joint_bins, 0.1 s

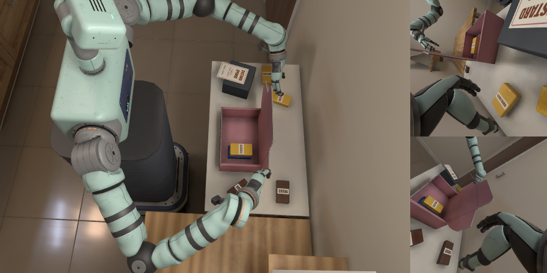R joints 28 58 -8 110 103 -77 -14, 497 -263 234, 34 6 -94, 43 88 21, 66, tips 13 0 105, 18 79 105, 4 78 105. L joints 63 43 -61 56 132 -62 -91, 621 185 95, 48 -9 -87, 24 97 3, 66, tips 13 0 105, 18 -79 105, 3 -78 105. Torso joints 307. Base. Camera 330 -521 1250, 0 38 -92, 100 2 1

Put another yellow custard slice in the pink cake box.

128 128 128 128 128 128 128 210 128 128 128 128 128 128 128 128 128 126 119 131 116 127 127 117 208 128 128 128 128 128 128 128 128 128 128 128 128 128
